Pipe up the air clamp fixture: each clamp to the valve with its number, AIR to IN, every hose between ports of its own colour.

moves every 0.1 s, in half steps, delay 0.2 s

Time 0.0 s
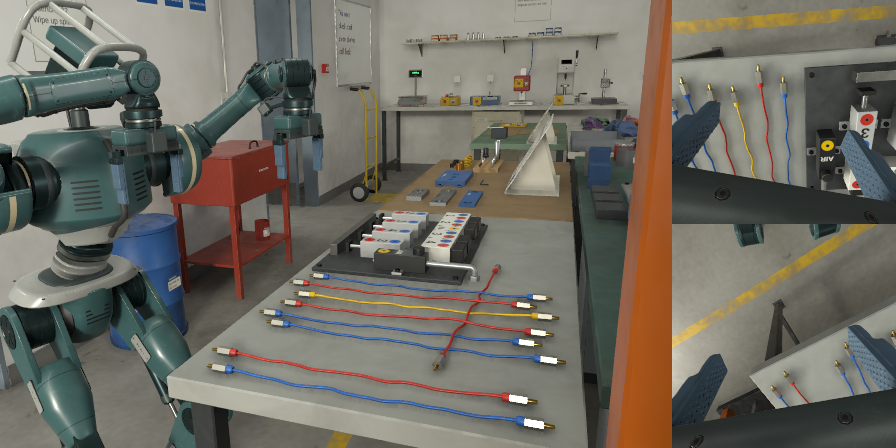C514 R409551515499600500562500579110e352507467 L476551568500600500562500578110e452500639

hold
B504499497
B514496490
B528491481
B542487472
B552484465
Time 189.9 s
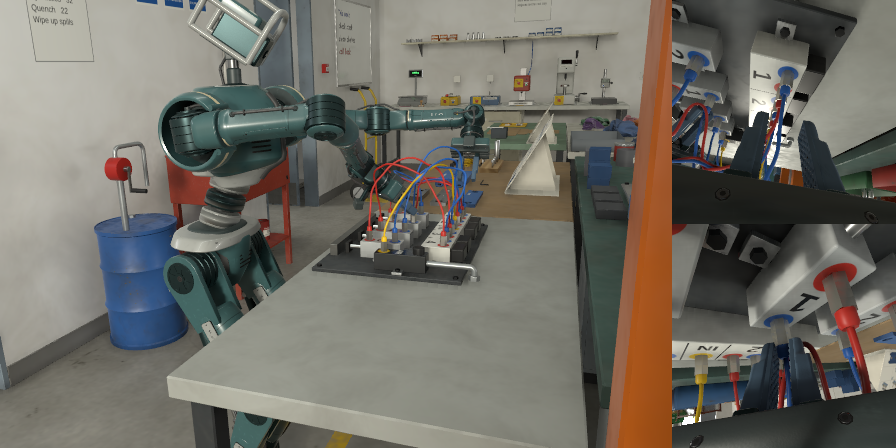C514 R549593638566569529460500592011e491519559 L591574661477579443593500464028e531535711

R497500500499500502517
hold
hold
R501500498
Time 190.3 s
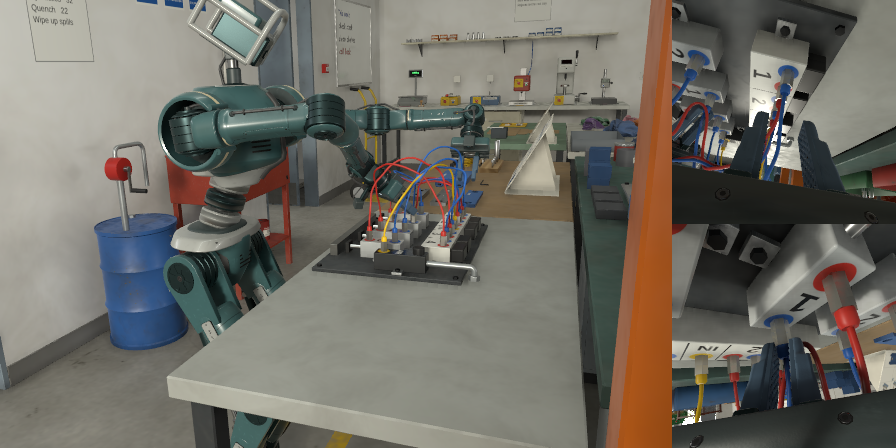C514 R549593638566569528460500592012e492519559 L591574661478579443593500463028e531535711

R501498498
R492488494 L502498504500496500500
R479470491 L506494509500492500500
R467438487e485446476 L510486520500486500500
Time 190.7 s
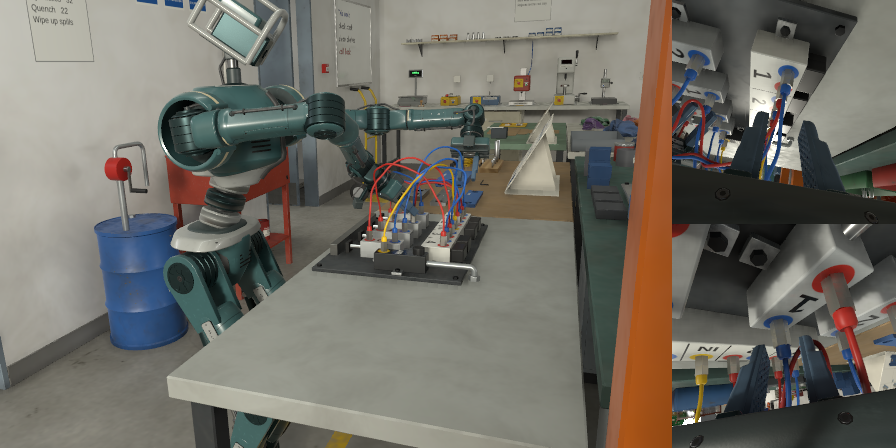C514 R548593638566570528460501592028e491518560 L591574661478579443593500463028e531535711

R459408484e476424469 L514480528500480500500
R464386485e466408472 L519472537500474500500
R473374489e460404477 L521470541500470500500
R480368493502500501500e453408479 L520472540500472500500
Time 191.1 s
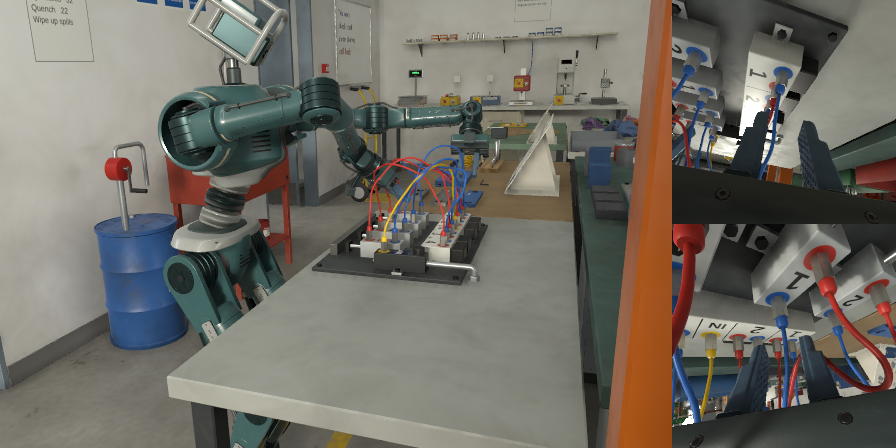C514 R542581635566570528460501592028e488508555 L593572665483579441596500473028e529534714

R482368494502500501532e449416481 L517478533500476500532
R482374494 L513486523500482500500
R485384493 L507490513500490500500
R488416496 L504496508
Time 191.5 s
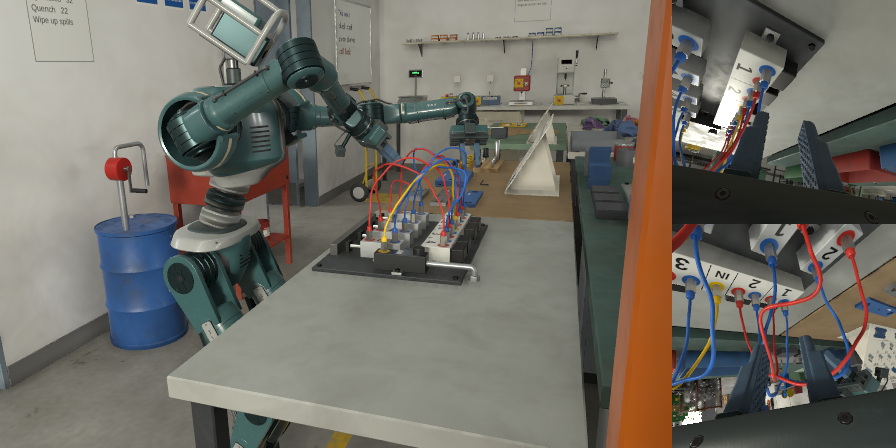C514 R537553633566570529460500592033e479489550 L597566673495579439600500493031e526532720

R494448498
R498476499
hold
hold
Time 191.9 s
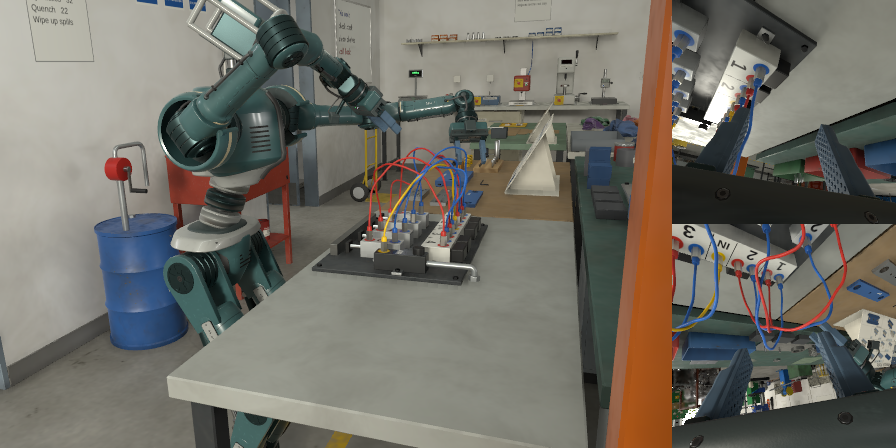C514 R534535632566570529460500592060e472480548 L598564675498579438600500497060e526531721

hold
hold
hold
R501500498
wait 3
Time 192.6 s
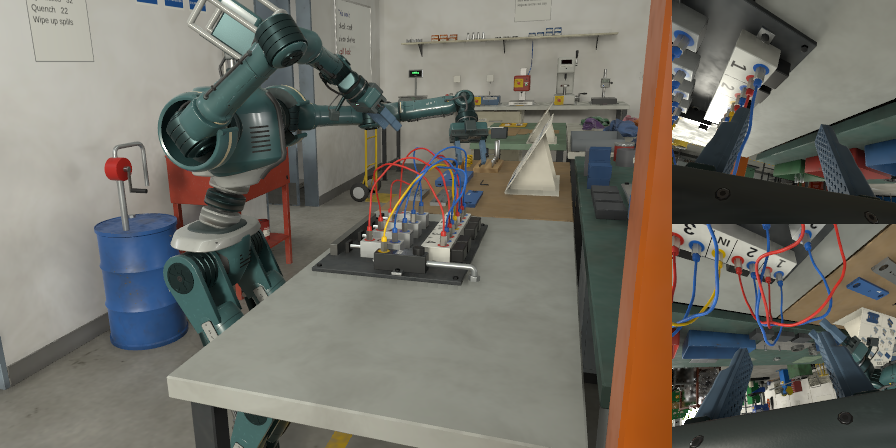C514 R535534632566570529460500592060e471480547 L598564675498579438600500497060e526531721

hold
hold
hold
hold
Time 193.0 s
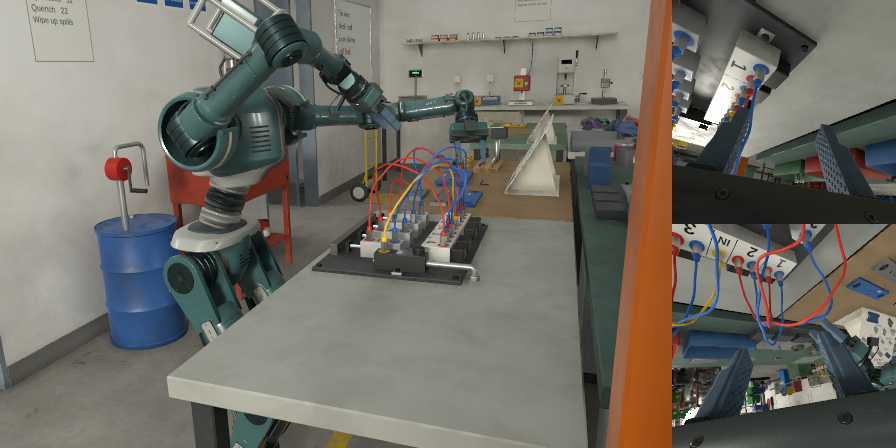C514 R535534632566570529460500592060e471480547 L598564675498579438600500497060e526531721

hold
hold
hold
hold
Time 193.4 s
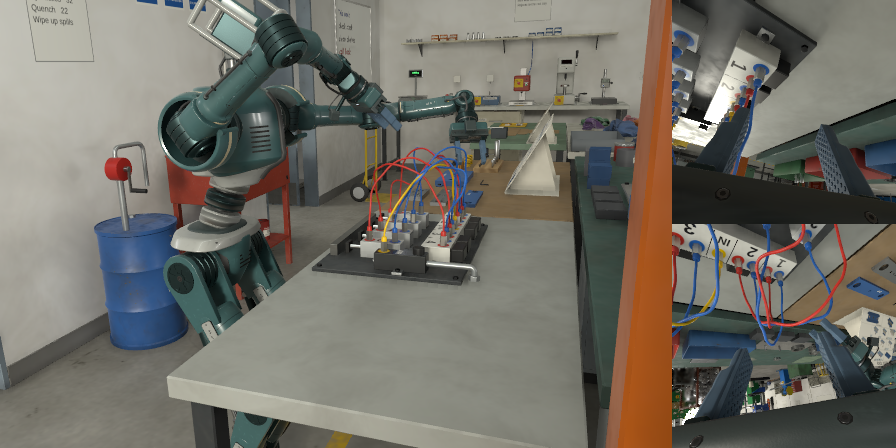C514 R535534632566570529460500592060e471480547 L598564675498579438600500497060e526531721

done
